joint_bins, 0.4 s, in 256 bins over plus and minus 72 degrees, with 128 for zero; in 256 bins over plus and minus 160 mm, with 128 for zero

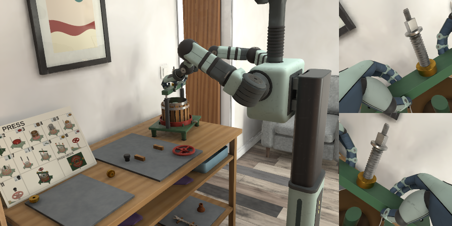R joints 102 44 86 76 41 -10 -58, 661 -168 271, 8 46 -89, 95 24 21, 31, tips 12 19 105, 19 63 105, 4 62 105, -8 37 47. L joints 120 3 62 83 51 19 12, 634 -49 270, 30 -36 -88, -94 -26 -21, 31, tips 13 -16 105, 20 -60 105, 5 -59 105, -9 -36 46. Torso joints 822. Base. Camera -359 1255 643, 58 -76 -30, -80 -60 -5

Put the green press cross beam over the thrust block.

129 128 128 127 128 127 128 50 128 128 128 128 128 128 128 128 128 128 128 128 128 127 128 127 128 127 128 50 128 128 128 128 128 128 128 128 128 128 128 128 128 128 128 128
